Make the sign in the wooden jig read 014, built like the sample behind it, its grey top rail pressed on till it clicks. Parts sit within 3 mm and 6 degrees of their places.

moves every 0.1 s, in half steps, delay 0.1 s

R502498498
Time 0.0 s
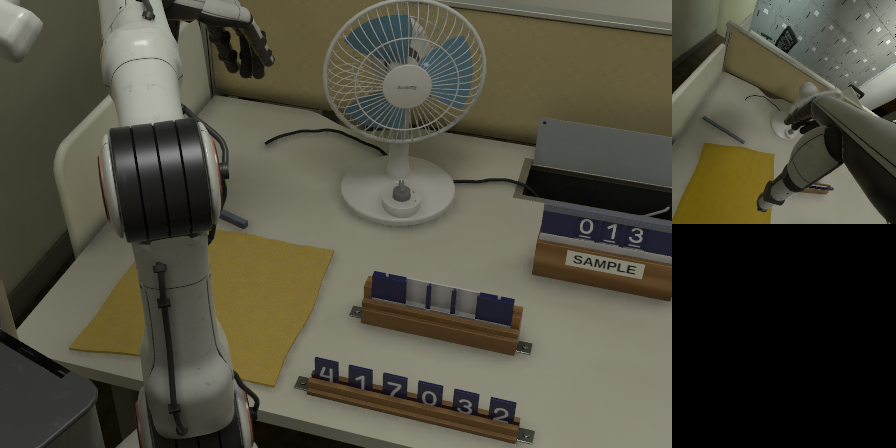C537 R453669562500600501558500582136t521485675i530648677m506649678r482650673l460647646e462622432

hold
Ri501500500m501500500r500485502l500497502
Ri503500500m502500500r501441491l502469509
Rm503500500r502417458l509424494
Ri502501500r503434425l510416453
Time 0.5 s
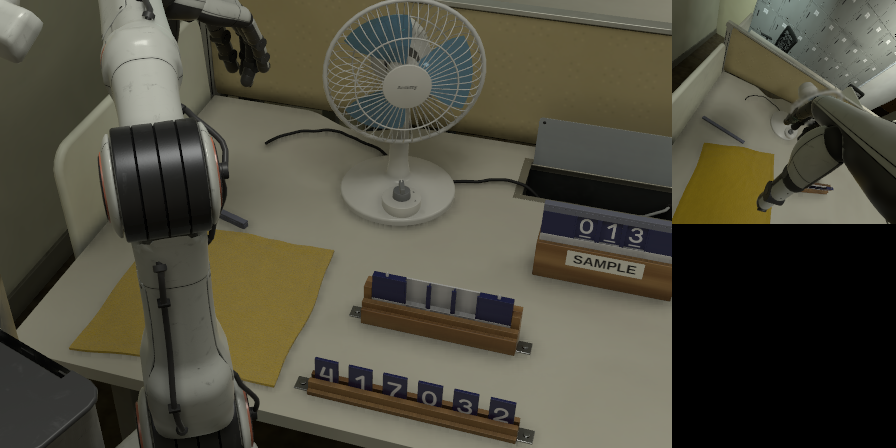C537 R453669562500600500558500582136t521485675i532648677m507649678r483603669l462623654e462622432

Rr502472437l506450436
Rl501488454
Rr501500493l500502481
Rr500500497
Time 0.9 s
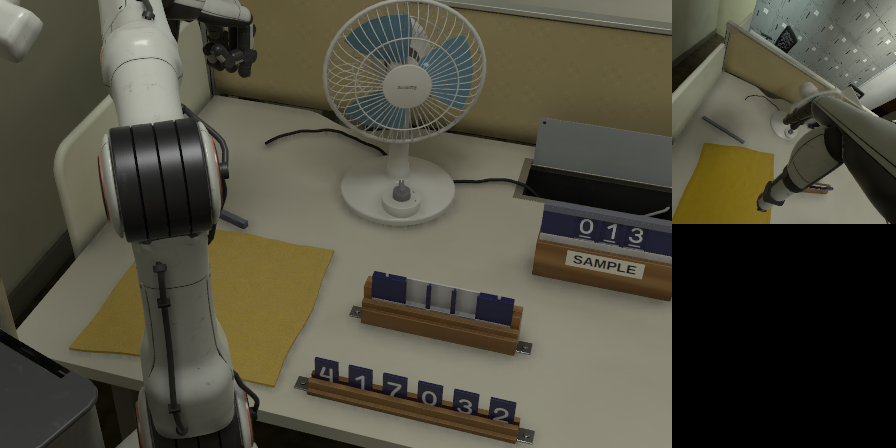C537 R453669562500600500558500582136t521484675i533648677m509649678r485557596l469554590e462622432

Rl501501496 B495501500
B483502500
R498498496 B468503500
B455505500
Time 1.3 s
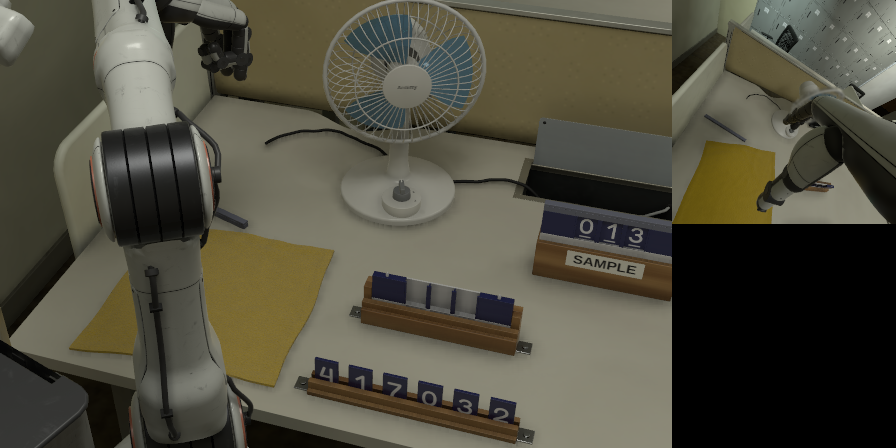C537 R450670559500600500558500582136t521484675i533648677m509649678r486557593l470555585e460622430

B449506500
B449506500
B455505500
B467503500
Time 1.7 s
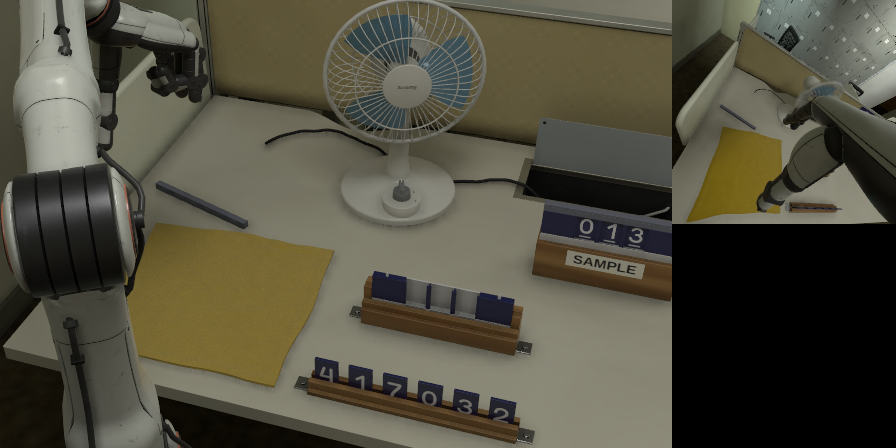C537 R435669542500600501558499582136t521484675i533648677m509649678r486557593l470555585e446622414

B482502500
hold
hold
hold
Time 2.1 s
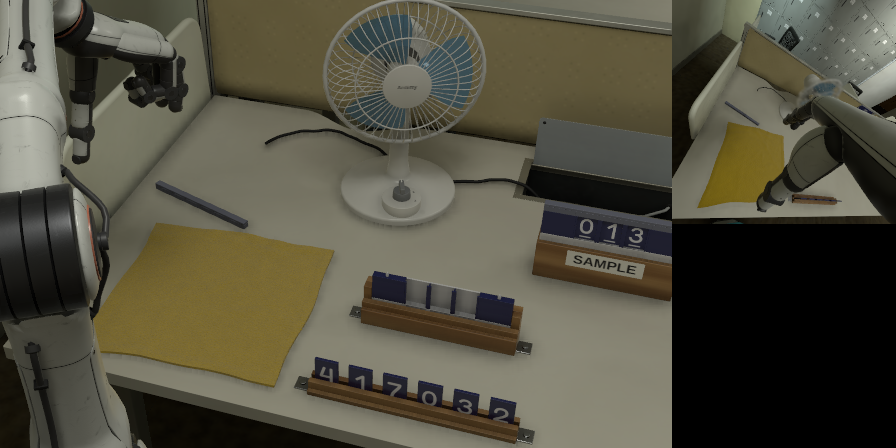C537 R431669537500600501558499582136t521484675i533648677m509649678r486557593l470555585e440622407

hold
hold
hold
R502500498i501499500
R511504493t500506502i501494501m500494500
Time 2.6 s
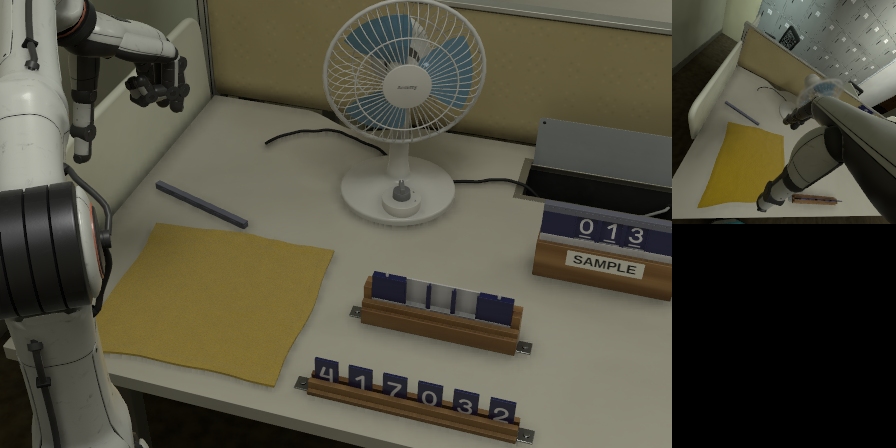C537 R431669537500600500558500582136t521484675i533648677m509649678r486557593l470555585e440622408

R521508488500498500500t500511501i500489500m500488500
R532512483500496500500t500511501m500488500
R542518480500496500500t500511500i500496498m500488500
R552522475500496500500t500511500i500494499m500488500
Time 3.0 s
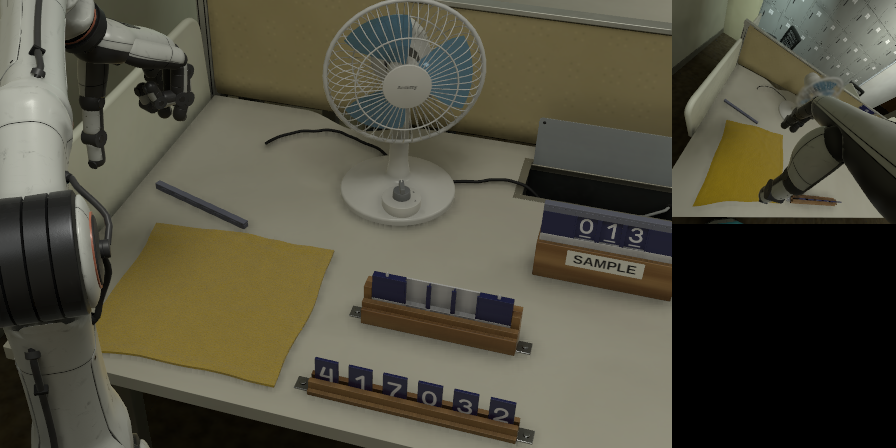C537 R435672535500600500556500583120t522495677i533635679m509638678r486557593l470555585e440622404

R563528469500494500500t500511500i500489500m500488500
R571532464502494500500t500511500i500488500m500488500
R580538459502494500500t500511500i500488500m500488500
R584540457500492500500t500510500i500488500m500488500
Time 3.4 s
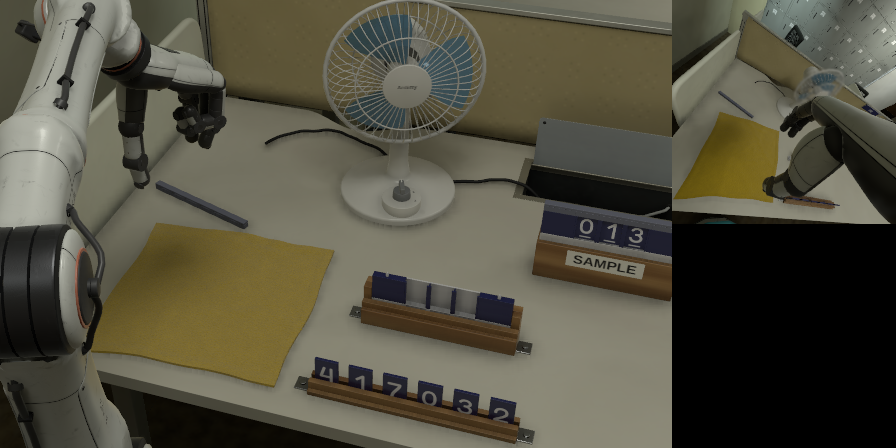C537 R446677530500600500553500585097t522507677i533626678m509624678r486557593l470555585e439623395

R586540457500492498500t500509500i500488500m500488500
R586540457500494498500t500509500i500488500m500488500
R584540457500494498500t500509500i500488500m500488500
R584540457500492498500t500510500i500488500m500488500
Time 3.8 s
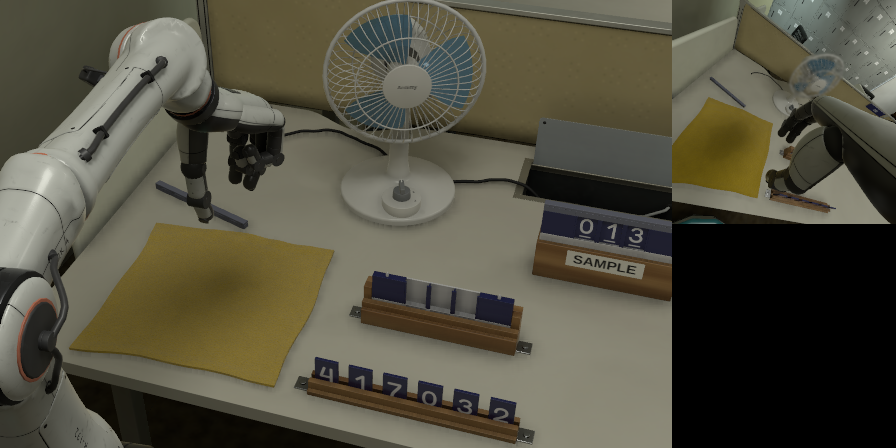C537 R466687519499600500547500588065t522521677i533608678m509606678r486557593l470555585e432626388

R584540457500492498500t500510500i500488500m500488500
R584540457500494498500t500511500i500488500m500488500
R584540459500494498500t500511500i500494500m500495500
R586542457500492498500t500512500i500494500m500496500
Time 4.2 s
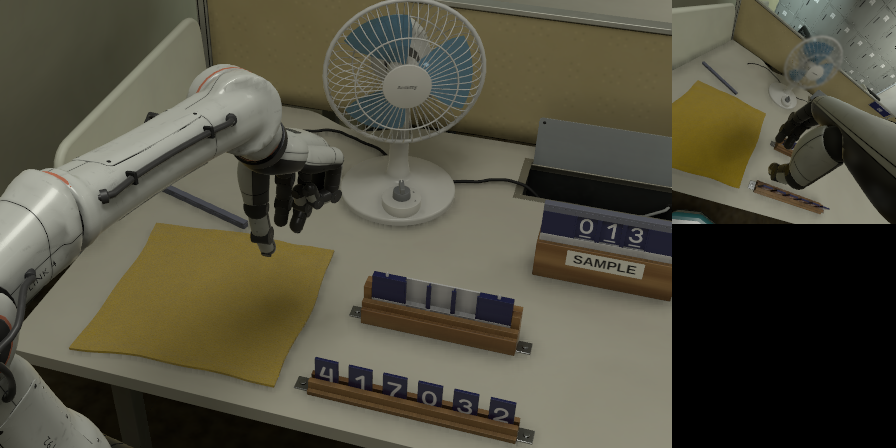C537 R484696510499600500542500591036t522534677i533592678m509590678r486557593l470555585e423626389

R584542457498492498500t500503499i500497499m500497499
R584542459498492498500t501515495i499489497m500490496r500501498l500501497
R582542459500492498500t500504500i500499500m500499500r500500501l501500500
R584544457500492498500t500511498i499496499m500497499r500500499l501500499
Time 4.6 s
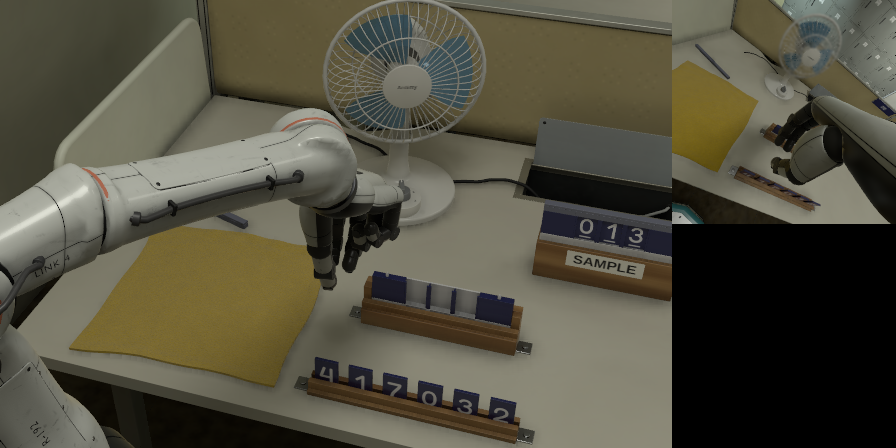C537 R503705501499600500536500593017t522546675i533584677m509583677r486557593l470556584e422624399

R582546459498494498500t502521493i499491497m499492496r500501496l501501497
R576550462t499497501i501502501m500502501r500500501l500500501
R569554466t499488504i501507502m501507503
R559554469500500498500i501507502r500500503l500500502
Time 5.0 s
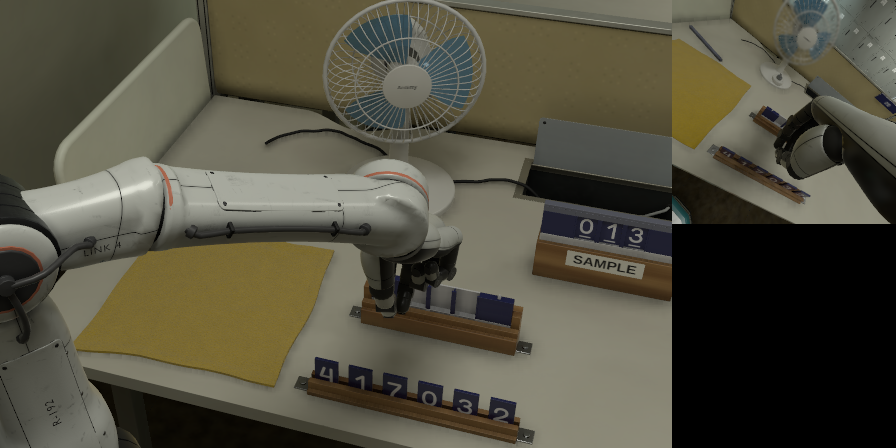C537 R521716492499600500531500595000t523561672i533579676m508578674r486557591l470556582e431622410

R546552476l500500501
R531548485
R519544490l501500500
R508532495
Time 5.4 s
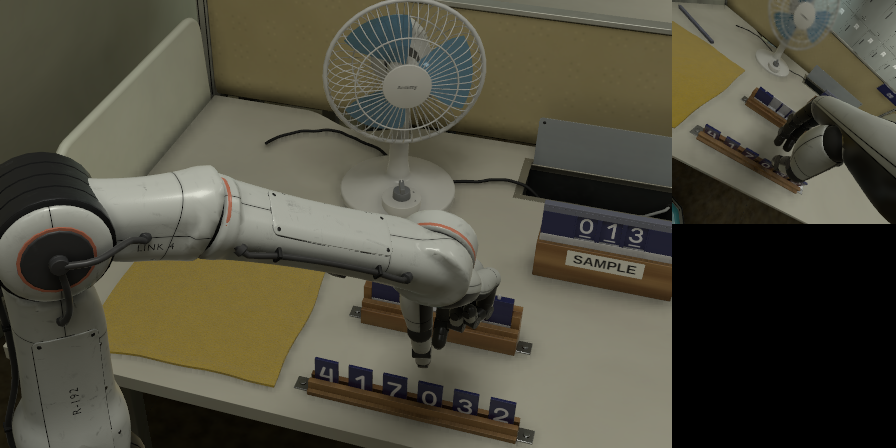C537 R532727487499600500531500595017t522547677i534585678m509586678r486557594l469556585e441621416

R502522496
R500510498
R500502500
hold
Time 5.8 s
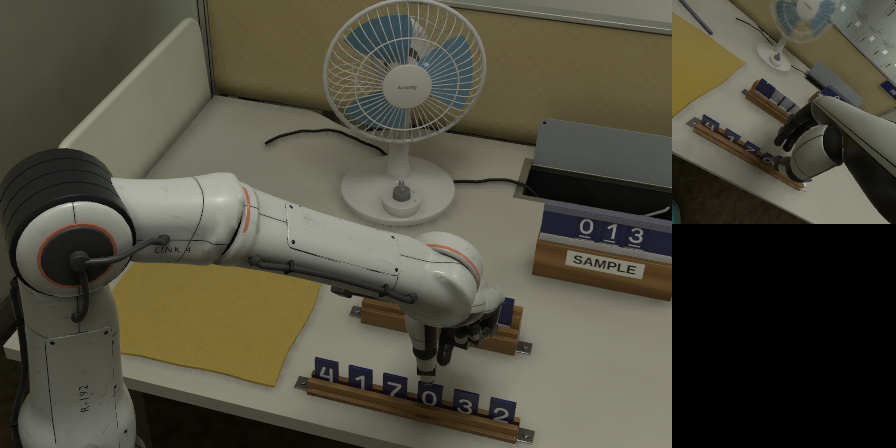C537 R533733486500600500531500595017t522547677i534585678m509586678r486557594l470556585e444622417

hold
hold
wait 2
R498512498
R498526498
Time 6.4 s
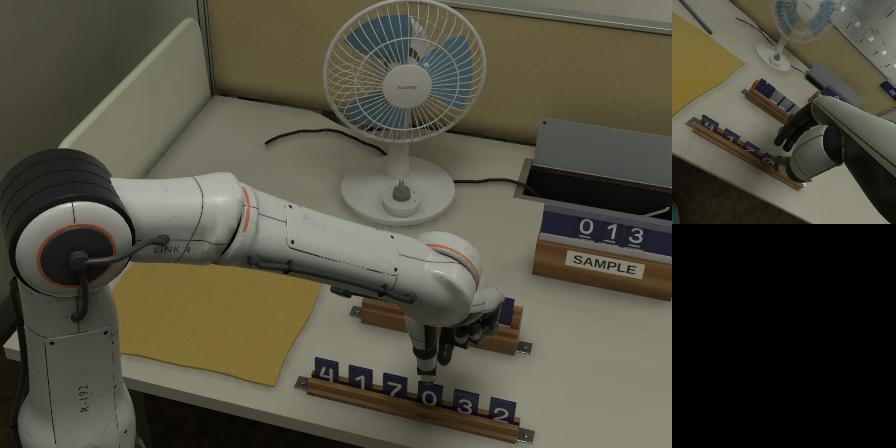C537 R533733486500600500531500595017t522547677i534585678m509586678r486557594l470556585e444622417

R500536498
R500538498
R498530498
R500518498
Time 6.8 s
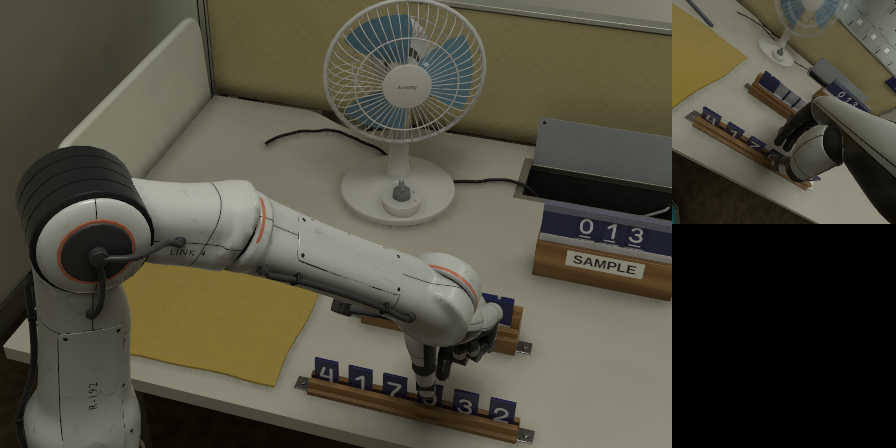C537 R533741486500600500531500595017t522547677i534585678m509586678r486557594l470556585e447622418

hold
hold
hold
Rt500505500i500496500m500495500
hold
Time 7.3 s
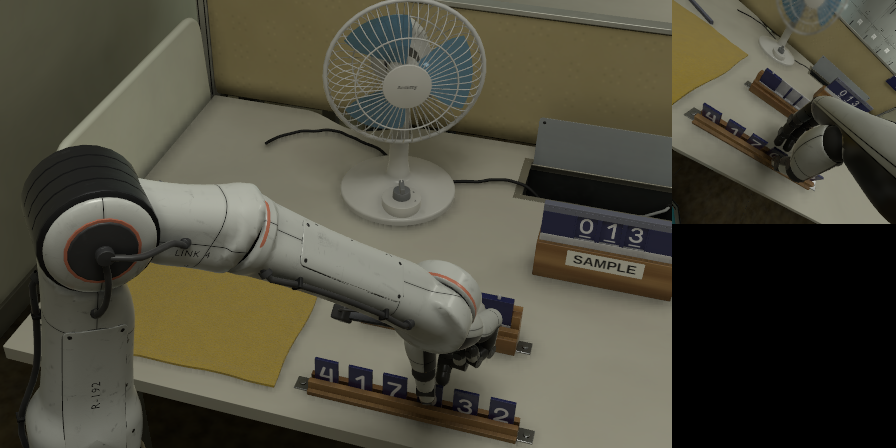C537 R533742486500600500531500595017t522547677i534585678m509586678r486557594l470556585e448622419

Rt500505500i500495500m500495500
Rt500505500i500495500m500495500
Rt500505500i500495500m500495500
Rt499505500i500495500m500495500
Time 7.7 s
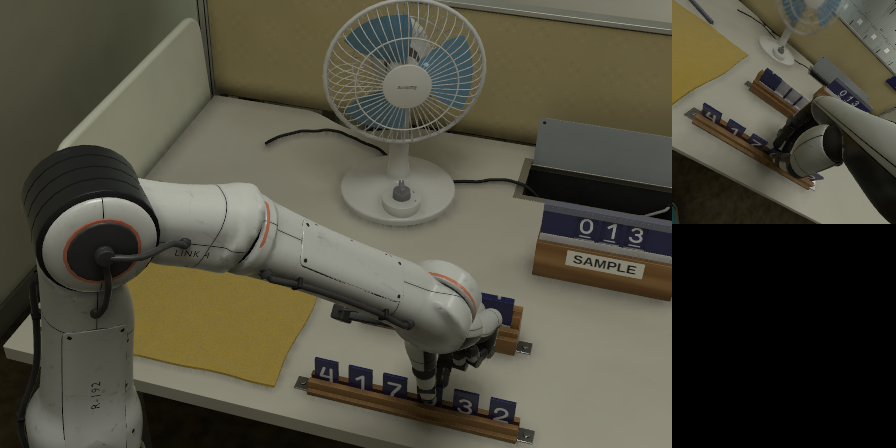C537 R533742486500600500531500595005t522553677i534580678m509579678r486557594l470556585e448622419

Rt500503499i499499499m499499499
Rt500509497i499497499m499497498r500500498l500500498
Rt501514495i498495498m499494497r500500496l500500496
Rt502515494i498493497m500493496r500500496l501500496
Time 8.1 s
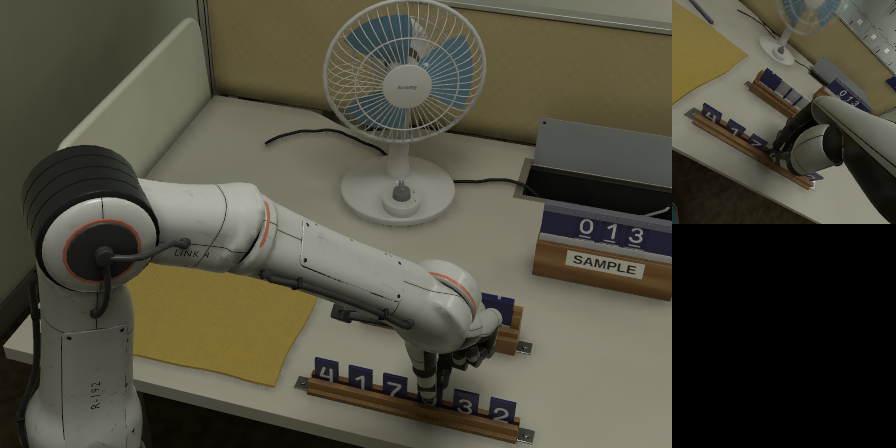C537 R533742486500600500531500595002t521555677i534578678m509578678r486557593l470556584e448622419

Rt502515495i498492497m500492496r500500496l501501496
Ri499492497r500500496l501501496
Rr500501496
Rt501515495r500501496l500501497
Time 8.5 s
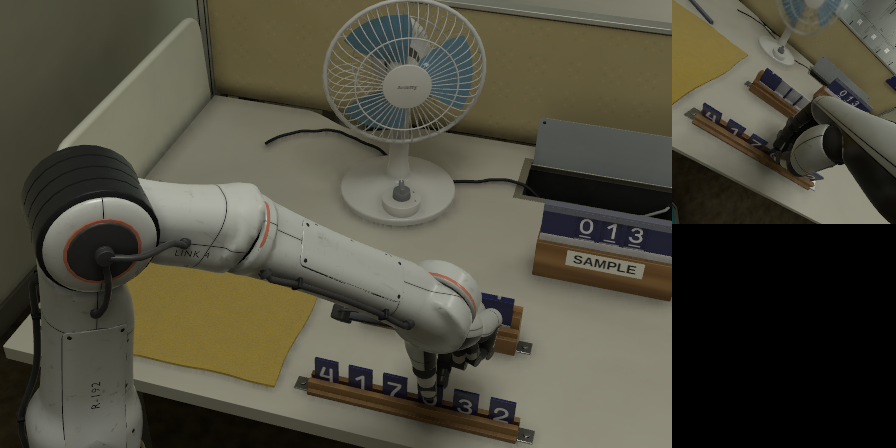C537 R533742486500600500531500595000t522556676i533577678m509577677r486557588l470557579e448622419

hold
R500492500r500501496l500501497
R500478500
R498462500r499501497l500501497
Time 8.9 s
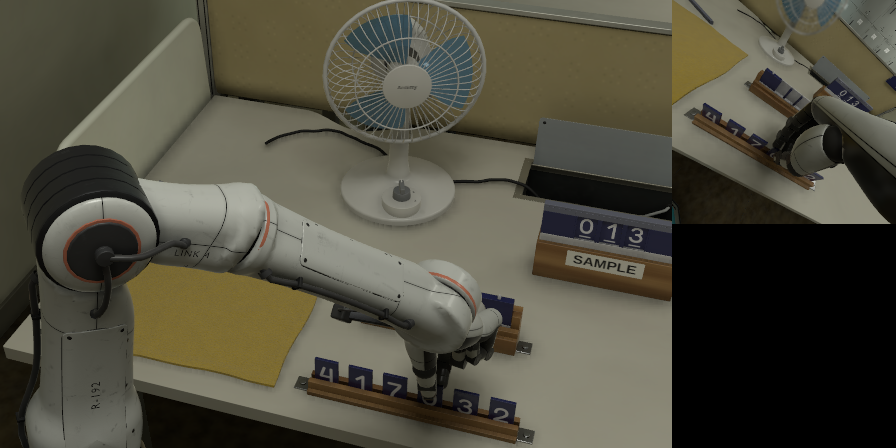C537 R533742486500600500531500595000t522556676i534577678m510577677r486558583l470558575e448622419

R498446500
R499430508r499502498l500501499
R498418520498500498500
R494426542499500494500
